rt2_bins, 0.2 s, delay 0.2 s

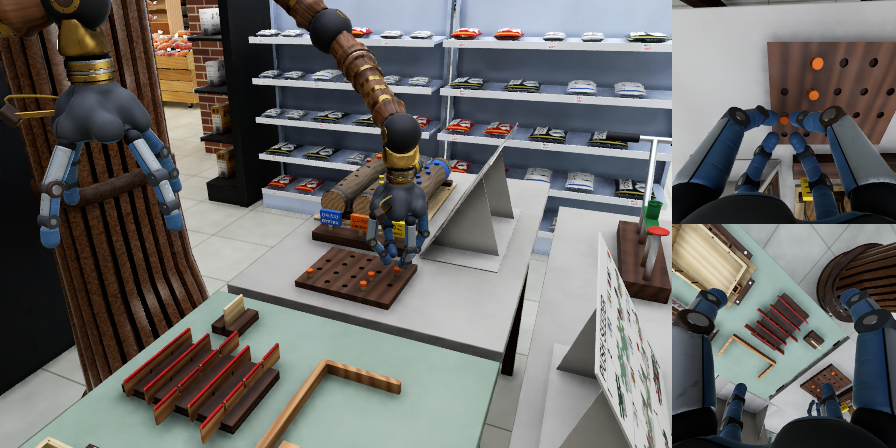R 474 -423 339, 0 0 -100, 0 100 0, 195, tips 0 -110 179, 109 0 179, 0 109 179, -109 0 179. L 709 89 71, 0 0 -100, -68 -73 0, 29, tips 0 24 179, 24 0 179, 0 -24 179, -24 0 179. Base. Camera 1101 -882 621, -45 79 -41, 87 48 -2

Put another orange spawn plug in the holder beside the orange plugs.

0 128 128 128 128 128 128 0 128 128 128 128 128 128 128 128 128 128 128 128 128 128 128 128 128 128 217 128 128 128 128 128 128 128 128 128 128 128 128 128 128 128
